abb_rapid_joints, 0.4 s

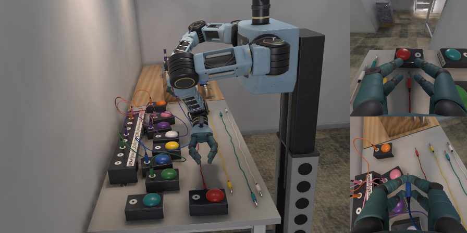R joints 94 56 -113 123 67 -109 -98, 379 -334 209, -2 -64 -77, -97 20 -14, 0, tips 19 -8 131, 19 5 130, -19 13 131, -19 -13 131. L joints 90 3 -135 107 91 -103 -74, 295 203 128, 0 85 -53, 100 0 0, 21, tips 19 19 131, 19 -19 131, -19 -19 131, -19 19 131. Torso joints 840. Base. Camera 355 1197 705, 3 -92 -38, -100 0 -8
T_ROB_R: MoveAbsJ [93.7,56.0,-113.2,122.6,66.9,-109.2,-97.7], vmax, fine, tool0;
T_ROB_R: g_MoveTo 0.0;
T_ROB_R: Set_thumb [18.6,-7.6,130.6];
T_ROB_R: Set_index [18.6,5.4,130.5];
T_ROB_R: Set_middle [-18.6,12.6,131.0];
T_ROB_R: Set_ring [-18.6,-13.4,130.6];
T_ROB_L: MoveAbsJ [89.9,2.7,-135.5,107.1,91.4,-102.7,-74.4], vmax, fine, tool0;
T_ROB_L: g_MoveTo 21.5;
T_ROB_L: Set_thumb [18.6,18.9,131.0];
T_ROB_L: Set_index [18.6,-18.8,130.7];
T_ROB_L: Set_middle [-18.6,-19.5,131.0];
T_ROB_L: Set_ring [-18.6,19.3,131.1];
Set_torso [840.4];
Set_base [0.0,0.0,0.0];

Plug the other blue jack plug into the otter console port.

T_ROB_R: MoveAbsJ [94.5,55.8,-103.9,117.5,74.4,-101.4,-92.6], vmax, fine, tool0;
T_ROB_R: Set_thumb [18.6,-5.5,129.6];
T_ROB_R: Set_index [18.6,1.4,128.6];
T_ROB_R: Set_middle [-18.6,8.1,129.2];
T_ROB_R: Set_ring [-18.6,-9.1,129.0];
T_ROB_L: g_MoveTo 21.3;
T_ROB_L: Set_thumb [18.6,19.6,131.0];
T_ROB_L: Set_index [18.6,-19.3,130.8];
T_ROB_L: Set_middle [-18.6,-20.0,130.8];
T_ROB_L: Set_ring [-18.6,20.0,130.4];
Set_base [0.0,-0.2,0.0];
